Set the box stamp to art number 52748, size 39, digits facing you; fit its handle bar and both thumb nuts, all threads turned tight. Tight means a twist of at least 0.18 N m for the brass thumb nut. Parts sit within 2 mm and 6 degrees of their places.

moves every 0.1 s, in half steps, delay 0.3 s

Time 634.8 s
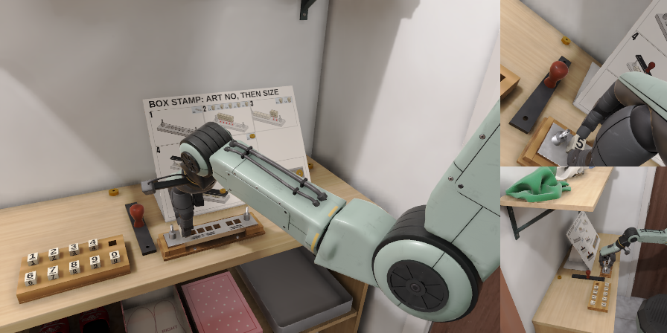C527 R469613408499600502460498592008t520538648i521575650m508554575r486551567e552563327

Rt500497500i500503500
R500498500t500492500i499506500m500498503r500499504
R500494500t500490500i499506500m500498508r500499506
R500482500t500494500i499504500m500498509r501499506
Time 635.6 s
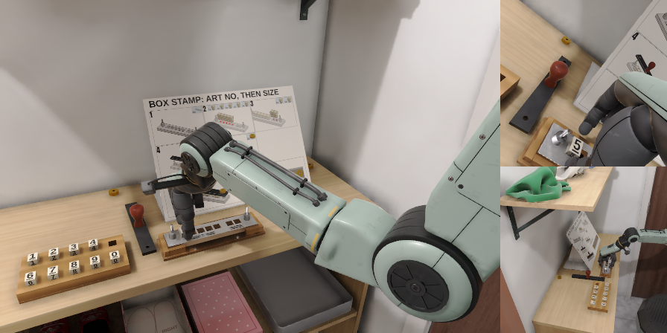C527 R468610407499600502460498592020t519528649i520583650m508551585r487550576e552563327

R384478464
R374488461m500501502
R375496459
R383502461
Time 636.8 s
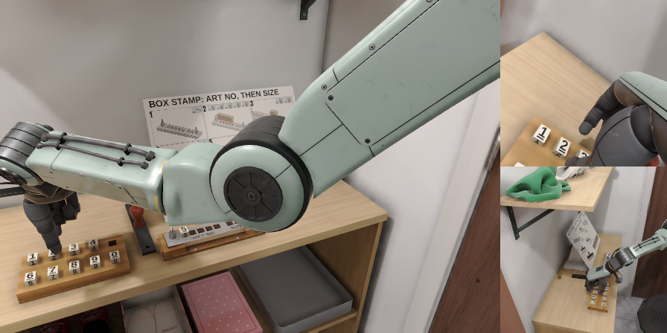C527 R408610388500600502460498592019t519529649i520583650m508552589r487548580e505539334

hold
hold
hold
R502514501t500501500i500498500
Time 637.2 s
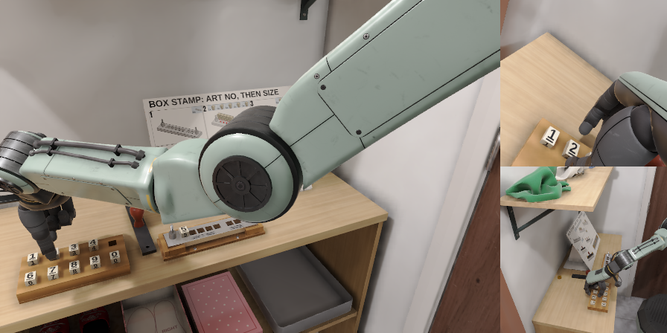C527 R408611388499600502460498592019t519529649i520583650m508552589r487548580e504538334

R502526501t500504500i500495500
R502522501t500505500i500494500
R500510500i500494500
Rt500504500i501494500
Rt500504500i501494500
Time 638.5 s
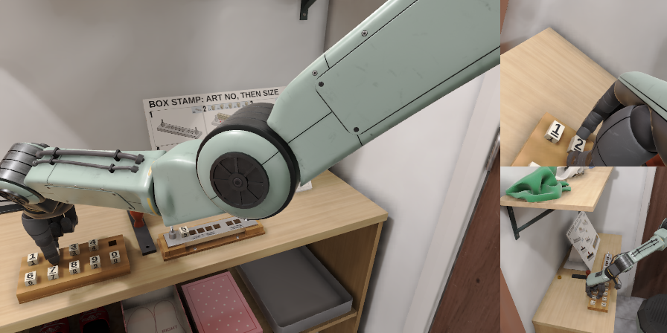C527 R408615389499600502460498592007t520537649i521572650m508552586r487548576e504537334

R500472500m500500496r500500497
R506466501m500500496r500501497
R525462508m500500496r500501497
R547460515
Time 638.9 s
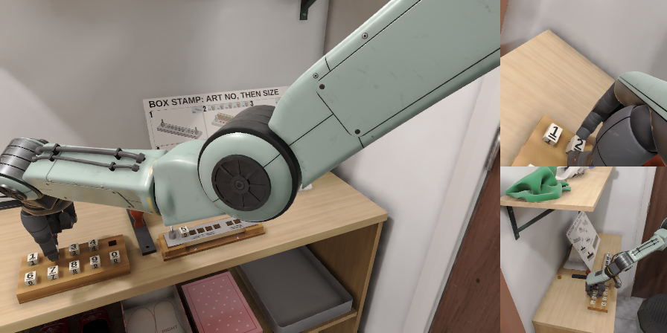C527 R408611389499600502460498592007t519537648i521572650m508552582r487548573e505538334

R568464523m500501497r500501497
R586468529
R598474532
R607480535m500501499r500501498
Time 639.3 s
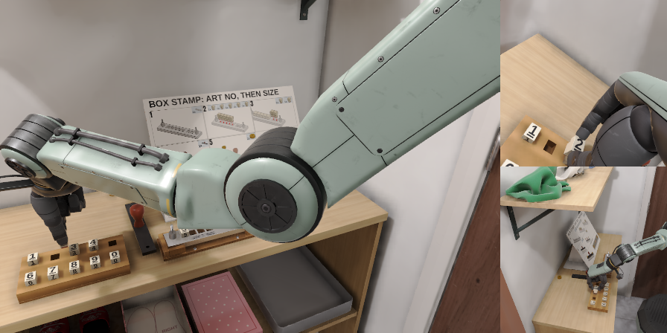C527 R417603392499600502460498592007t519537648i521572650m509553578r487550570e514546333

R615486537
R619492540
R619500540
R617512539
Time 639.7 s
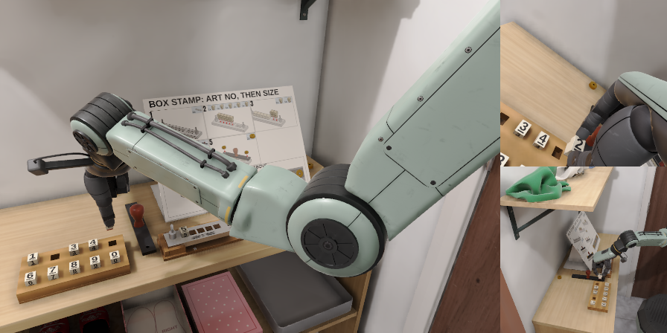C527 R440598399498600502460498592008t519537648i521572650m509554576r487551567e532556332

R606526534
R582542527
R555548517
R527540509
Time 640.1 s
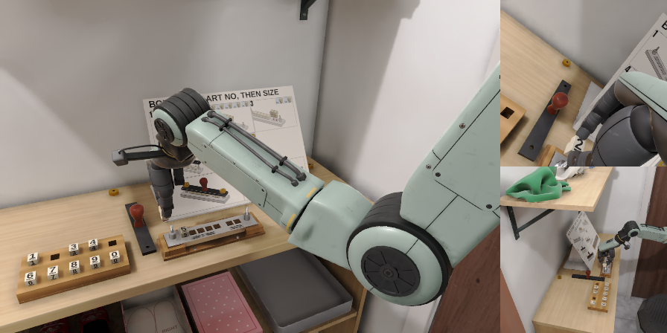C527 R467601408498600502460498592008t519537648i521572650m509554576r487551567e548562329

R510526503
R502512501
hold
hold
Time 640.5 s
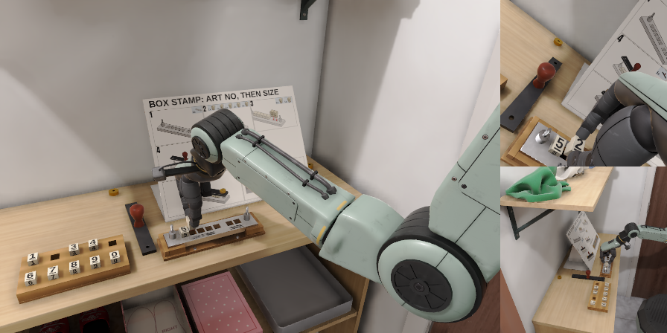C527 R473609410499600502460498592008t519537648i521572650m509554576r487551567e553563326

R500502500500502500500
R499506502500504500500
R499508502500504500500
R500510500
R500510500
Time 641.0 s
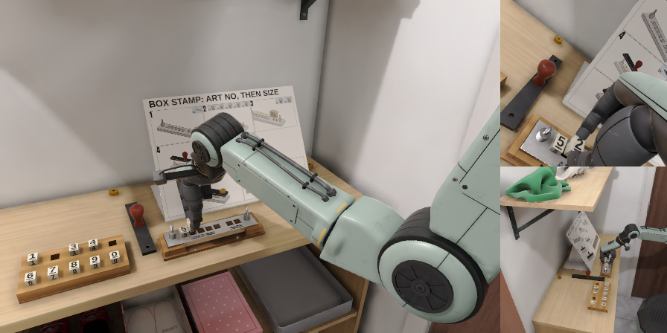C527 R473610410499600502461498592008t519537648i521572650m509554576r487551567e553563326

R502510501
hold
R500502500
hold
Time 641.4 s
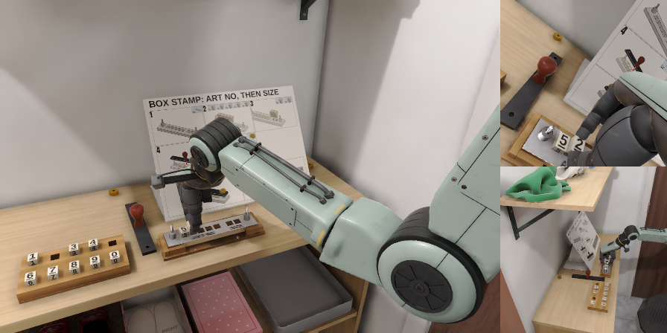C527 R473612410499600502462498592008t519537648i521572650m509554576r487551567e553563326

hold
R500506500t502510498i502490497
R500512500t501503499i501497499
R500512500t500499500i500501500
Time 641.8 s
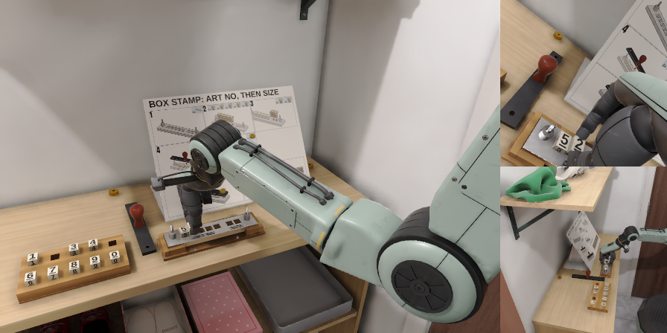C527 R473612410499600502462498593008t519537648i521572650m509554576r487551567e553563326

R500506500
Rt500499500
Ri500501500
R500500500t500497500i499503500
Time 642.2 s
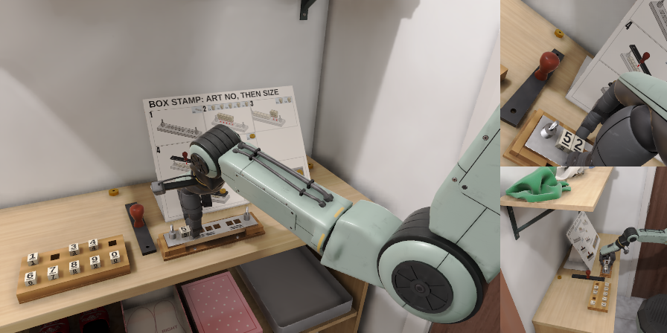C527 R473614410499600502462498593010t519535649i522574651m509554576r487551567e553563326

R500494500t500493500i498509499m500499503r500499504
R500482500t500491500m500499504r500498507
R495472497t500495500m499499509r500497508
R469466481t500499500i500502500m500499505r500499507
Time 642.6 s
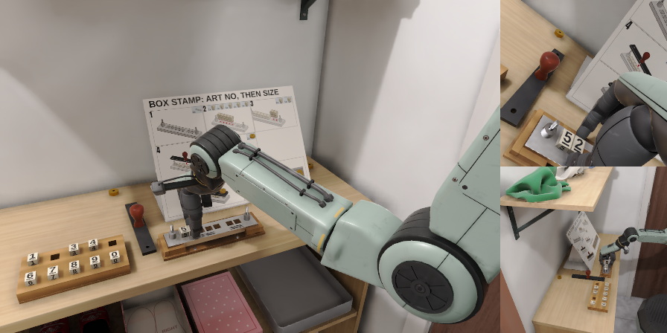C527 R473613410499600502462498593017t519530649i520579650m509554578r487550569e553563326

R437466464t500503500m500500503r500500505
R407474448m500500503r500500504
R389486437498498499500
R382492433
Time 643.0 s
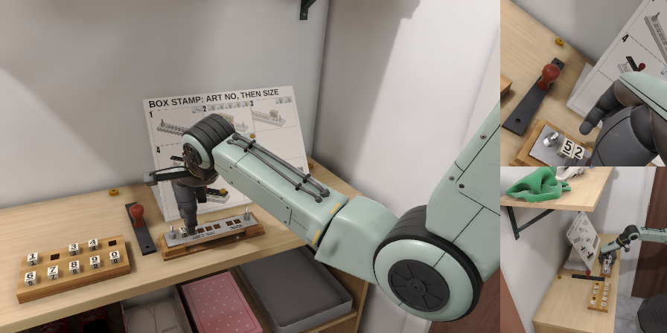C527 R463606405499600502462498593021t519528649i520583650m508553584r487549578e550563327

R383496431500498500500m500500503
R383502431
R386506433499498502500m500500503
R395512441
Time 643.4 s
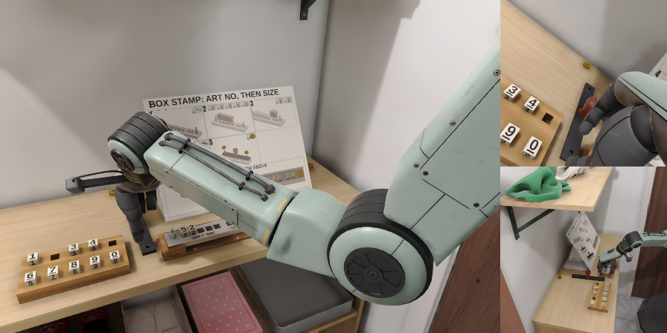C527 R437605390500600502461498592019t519530649i520583650m508552587r487548579e534558328

R412518449499498502500
R442520465
R471518482
R491512495
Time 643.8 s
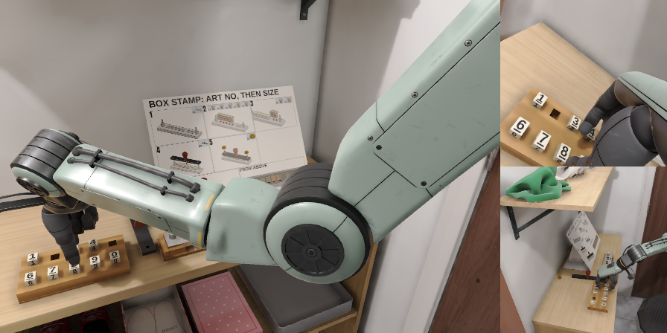C527 R416608377500600502460499592019t519530649i520583650m508552589r487548579e517549327

hold
hold
hold
R499514502t500501500i500499500
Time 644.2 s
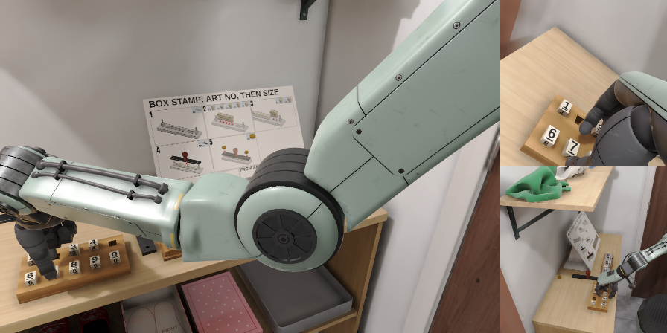C527 R414610376499600501460498592019t519530649i520583650m508552589r487548579e513547327

R499526502t500504500i500496500
R499522502
R500512500t500504500i500496500
Rt500504500i500496500
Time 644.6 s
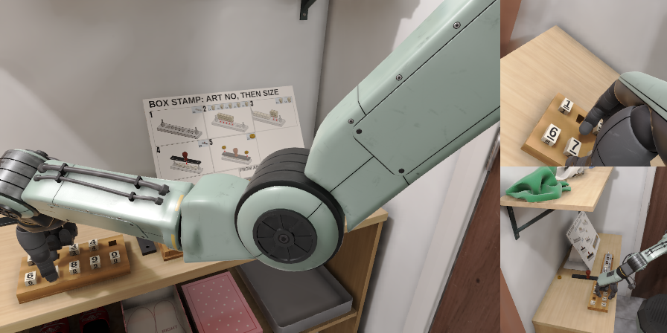C527 R414613376499600501460499592018t519531649i520582650m508552589r487548579e513547327

Rt500504500i500496500
Rt500504500i501496500
Rt500504500i501495500
Rt500504500
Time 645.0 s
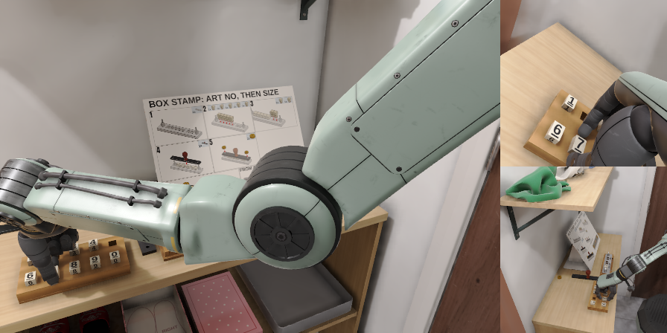C527 R414615376499600501460498592010t520536649i520578650m508552590r487548579e513547327

Rt500502499i500498499
Rt501507498i501494498m500500497r500500498
R502500501t501512496i501489496m500499496r500500496
R502492501
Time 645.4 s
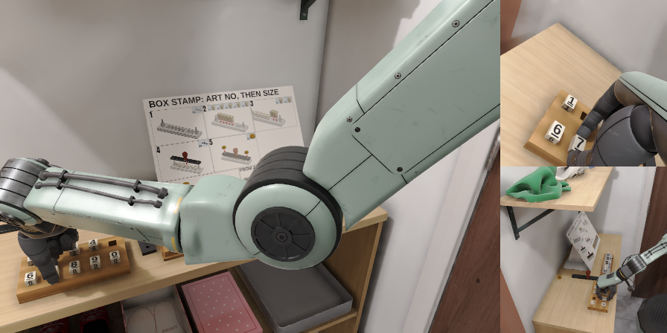C527 R414615376499600501460499592008t520537649i521575650m508552590r487548579e513547327

R500482500t501512497i502489497m500500496r500500496
R500472500i502489497m500500496r500500497
R505466503m500500496r500500497
R527458517m500500496r500501497
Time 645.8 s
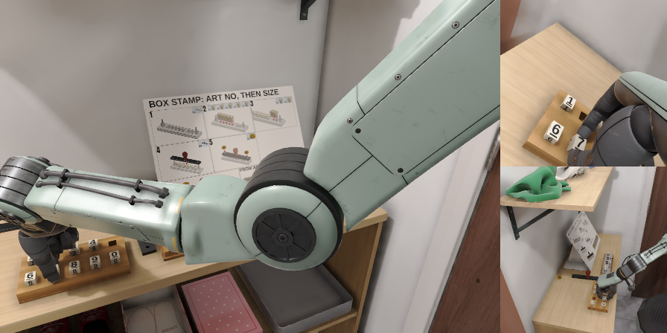C527 R414613376499600501460498592006t520538648i521574650m508552585r487548575e513547327

R556454532
R584460547m500500496r500501497
R603466558
R611474563m500501497r500501497
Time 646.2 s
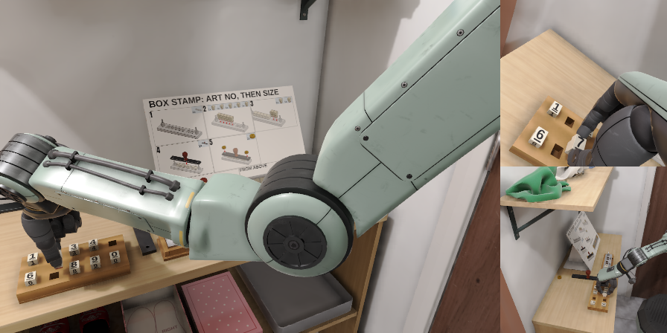C527 R420604379499600502460498592006t520539648i521575650m508552580r487549571e519551327

R611482563
R613490564
R613496564501500498500m500501499r500502499
R613508564
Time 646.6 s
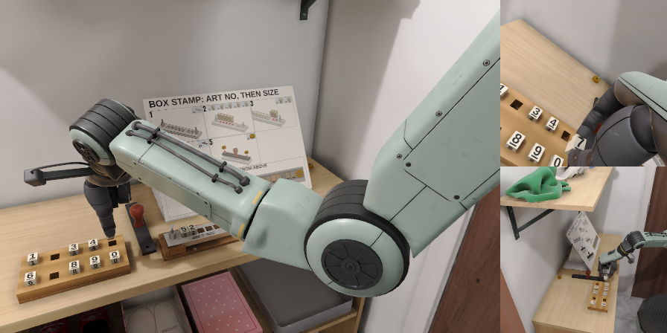C527 R443598393498600501460498592006t520539648i521575650m508553577r487550568e536558328

R608520561
R589536550
R566548538
R539544521
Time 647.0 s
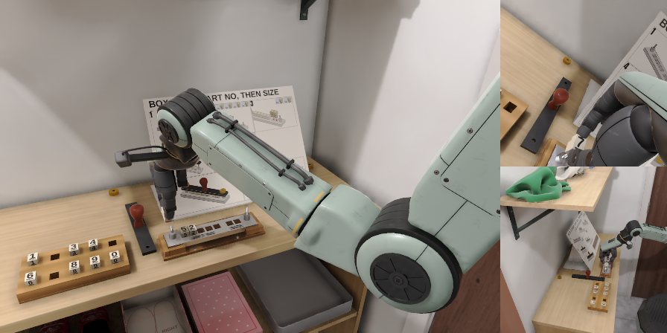C527 R470600408499600501460498592007t520539648i521575650m508554576r487552567e550563328

R514532508
R502518501
hold
hold
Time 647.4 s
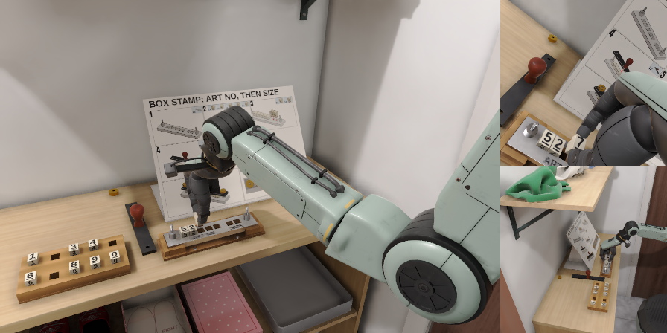C527 R477609412499600501460498592007t520539648i521575650m508554576r487552567e555564326

R500498500
hold
R501502498
R502506497
R501508498
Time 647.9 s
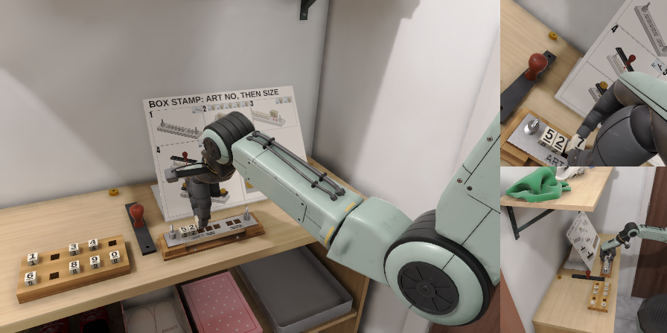C527 R477609412499600502460498592007t520539648i521575650m508554576r487552567e555564326

R500508500
R500510500
R500510500
R500506500
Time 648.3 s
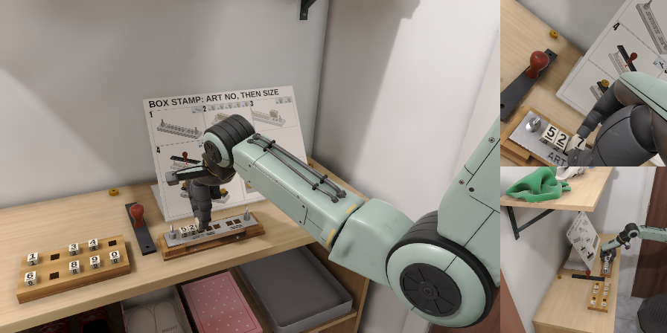C527 R477611412499600502460498592007t520539648i521575650m508554576r487552567e556564326

R500502500
hold
hold
R500506500t501506499i500494499
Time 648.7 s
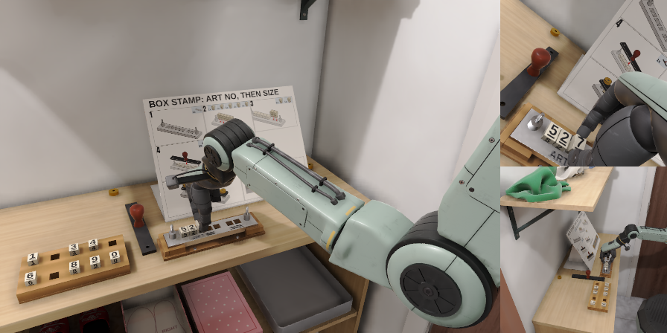C527 R477612412499600502460498592007t520539648i521575650m508554576r487552567e556564325

R500512500t500499500i500499500
R500512500i500501500
R500506500
Rt500500499i500501500
Rt500499500i500501500
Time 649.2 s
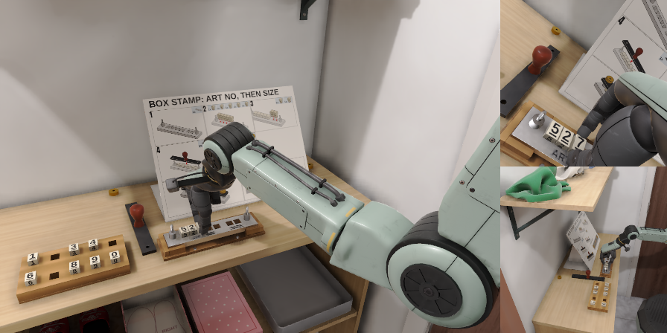C527 R477614412499600502460498592009t520537649i521576650m508554576r487552567e556564325

R500498500t500495500i499505500m500500501r500500501
R500494500t500493500i499507499m500500502r500498505
R500482500t500494500i499505500m500498509r500499506
R497472498m500498509r500499506
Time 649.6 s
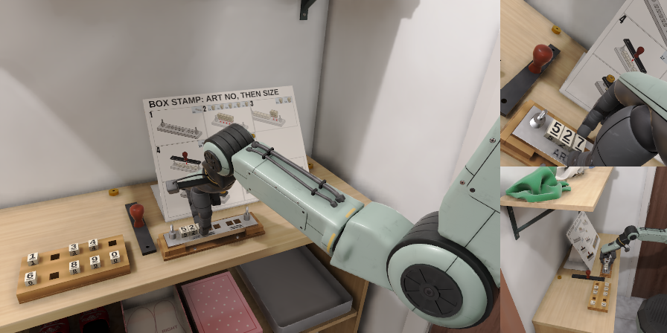C527 R477614412499600502460498592011t519536648i521578650m508554576r487552567e556564325

R476462493m500499509r500499506
R450458486m500500503r500498505
R419464479m499500503r500498505
R394476470m499500503
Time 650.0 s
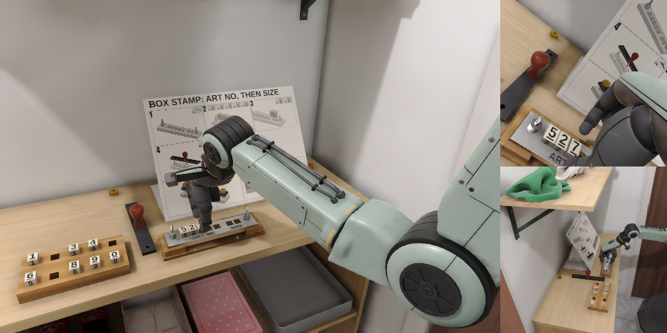C527 R475609411499600502460498592019t519530648i520583650m508552585r487550575e555564326

R384488467
R384496467m500501502
R387504466
R390512468
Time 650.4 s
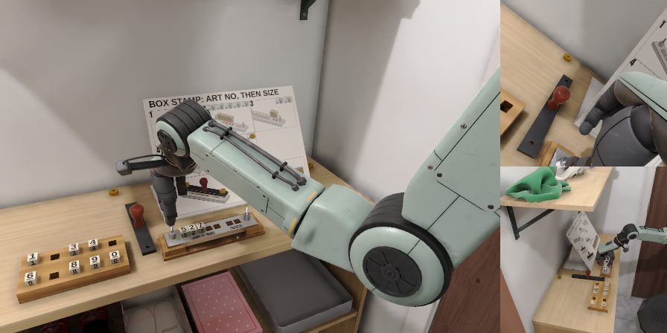C527 R454603405499600502460498592019t519530648i520583650m508552589r487548580e541560331

R406522473
R426528479
R456528487
R482522496
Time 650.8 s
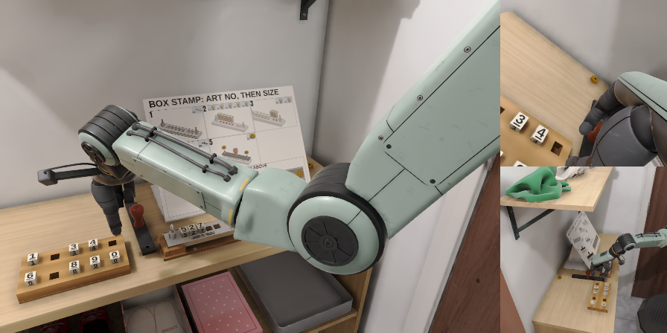C527 R428607397500600502460499592019t519530648i520583650m508552590r487548580e524552334

R497514498
hold
hold
hold
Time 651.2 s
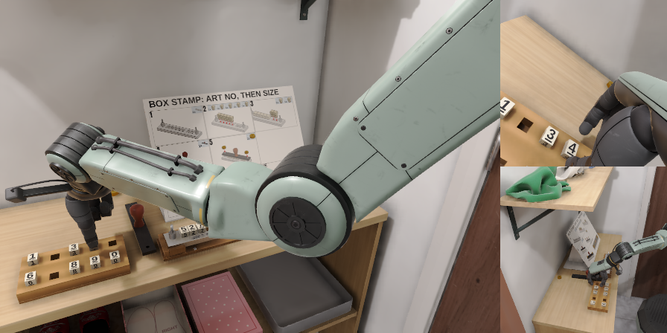C527 R424610396500600502460498592019t519530648i520583650m508552590r487548580e519549334

R502514501t500501500i500498500
R502524501t500504500i500495500
R501520503i500495500
R499512502t500504500i500494500
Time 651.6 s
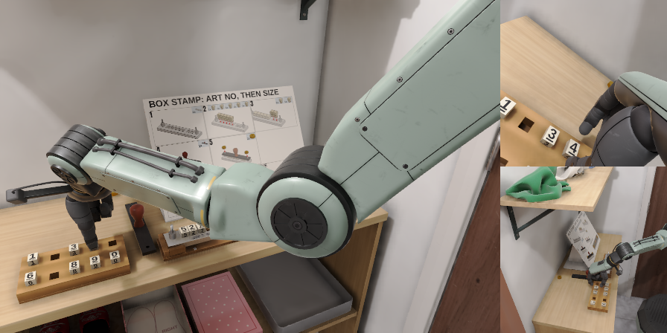C527 R424612396499600502460498592019t519530648i520583650m508552590r487548580e519549334

Rt500503500i501494500
Rt500503500i501494500
Rt500503500i501494500
Rt500504500i500497500
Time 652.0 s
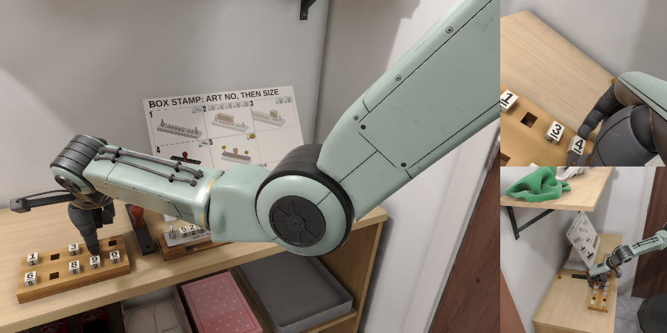C527 R424615396499600502460498592010t519534648i521575650m508552590r487548580e519549334

Rt500503499i500495498m500500499
R501498498t501508498i501491497m500500496r500500497
R501492498t501512497i502487496r500500496
R500484500i502488496m500500496
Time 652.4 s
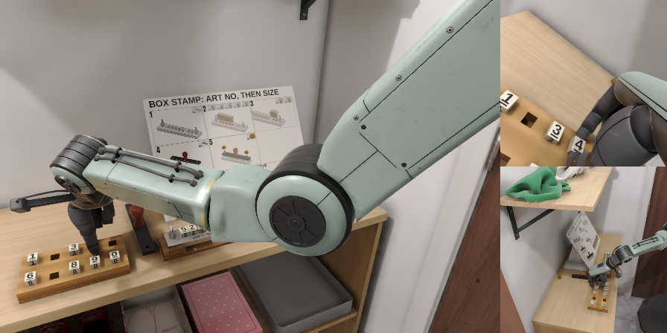C527 R424615396499600502460498592009t519535649i521573651m508553590r487548580e519549334

R500472500t501512497i502487496m500500496r500500496
R506464501m500500496
R531456510m500500496r500500497
R563452520m500500496r500501497
